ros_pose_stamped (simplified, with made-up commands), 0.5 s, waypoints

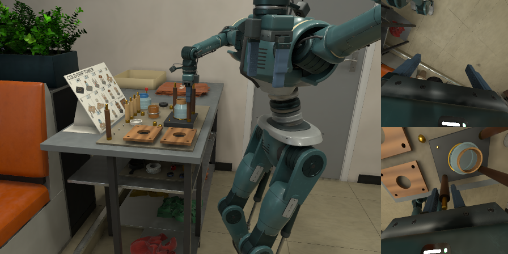R 255 -378 154, 0 1 -100, -39 -92 -1, 31. L 290 420 413, 0 0 -100, 0 100 0, 110. Base. Camera 603 1025 534, -23 -91 -34, -97 24 2
right_pose: {position: {x: 0.2545, y: -0.3778, z: 0.1540}, orientation: {x: -0.980, y: 0.200, z: -0.001, w: 0.004}}
right_gripper: {position: 0.0310}
left_pose: {position: {x: 0.2902, y: 0.4198, z: 0.4125}, orientation: {x: 0.000, y: 1.000, z: 0.000, w: 0.000}}
left_gripper: {position: 0.1100}
base: {forward: 0.0000, left: 0.0000, turn_left: 0.000}

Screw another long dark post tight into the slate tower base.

right_pose: {position: {x: 0.2541, y: -0.3780, z: 0.1540}, orientation: {x: -0.932, y: -0.362, z: 0.000, w: 0.002}}
left_pose: {position: {x: 0.2901, y: 0.4198, z: 0.4126}, orientation: {x: 0.000, y: 1.000, z: 0.000, w: 0.000}}
base: {forward: -0.0001, left: -0.0001, turn_left: 0.000}
